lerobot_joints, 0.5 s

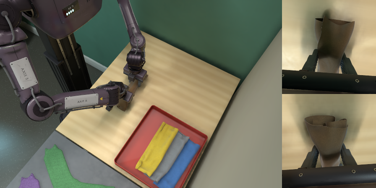R joints 32 21 -86 80 -42 -27 22, 287 47 822, -8 37 -93, -98 -20 0, 47. L joints -19 22 -27 98 -29 -69 -18, 266 143 820, 0 0 -100, 98 20 0, 46. Torso joints 938. Base. Camera 722 -386 1957, -30 38 -88, 76 64 2
{"right_j1.pos": 31.7, "right_j2.pos": 21.1, "right_j3.pos": -86.1, "right_j4.pos": 80.1, "right_j5.pos": -41.8, "right_j6.pos": -27.3, "right_j7.pos": 21.7, "right_grip.pos": 43, "left_j1.pos": -18.6, "left_j2.pos": 22.2, "left_j3.pos": -26.9, "left_j4.pos": 98.1, "left_j5.pos": -28.6, "left_j6.pos": -68.8, "left_j7.pos": -18.4, "left_grip.pos": 42, "t1.pos": 937.9, "forward.pos": 0.0, "left.pos": 0.0, "turn_left.pos": 0.0}

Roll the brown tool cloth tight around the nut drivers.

{"right_j1.pos": 32.2, "right_j2.pos": 21.8, "right_j3.pos": -85.4, "right_j4.pos": 82.3, "right_j5.pos": -43.6, "right_j6.pos": -28.1, "right_j7.pos": 23.1, "right_grip.pos": 41, "left_j1.pos": -19.8, "left_j2.pos": 21.7, "left_j3.pos": -25.3, "left_j4.pos": 100.5, "left_j5.pos": -29.9, "left_j6.pos": -70.2, "left_j7.pos": -17.9, "left_grip.pos": 40, "t1.pos": 938.0, "forward.pos": -0.1, "left.pos": 0.1, "turn_left.pos": 0.0}
